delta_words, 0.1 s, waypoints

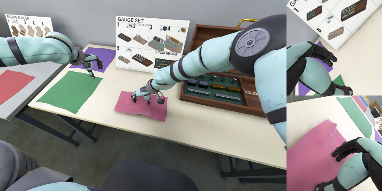R -24 495 328, 0 100 0, -98 0 21, 60, tips 13 3 104, 18 75 105, 3 75 105. L -234 362 417, 0 100 0, -24 0 -97, 56, tips 13 -5 104, 18 -73 105, 4 -74 105. Base. Head 14 46. Camera 514, -3 80 60, 100 3 0

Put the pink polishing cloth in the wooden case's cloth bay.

R down 4 near 1 tipaway 0 open 1t500500500i500500500m500500500 L down 1 near 1 open 1t500500500i500500500m500500500 B500500500
